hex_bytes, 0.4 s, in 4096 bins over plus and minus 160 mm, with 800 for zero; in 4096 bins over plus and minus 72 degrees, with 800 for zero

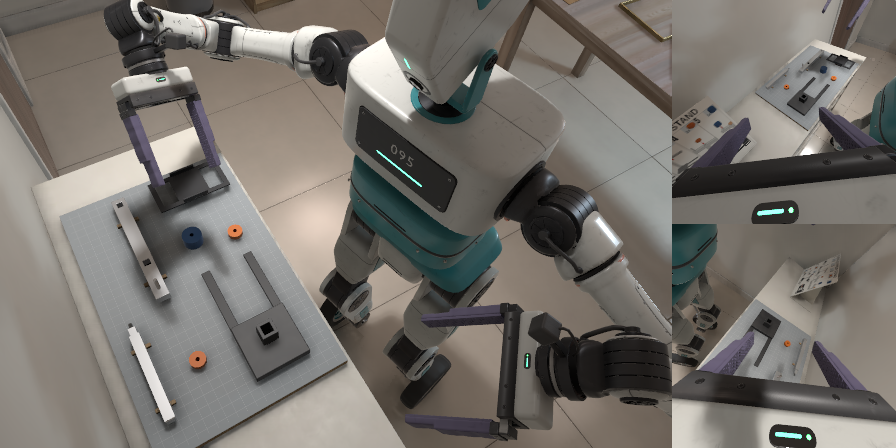R -215 754 587, 35 64 -68, -64 -37 -68, 109. L 163 716 233, -71 67 20, 23 -5 97, 128. Base. Camera 1095, 5 84 54, 100 -6 0

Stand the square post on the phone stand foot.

5B8A13AEB81E7E18B1B08800800800800800800000800800800
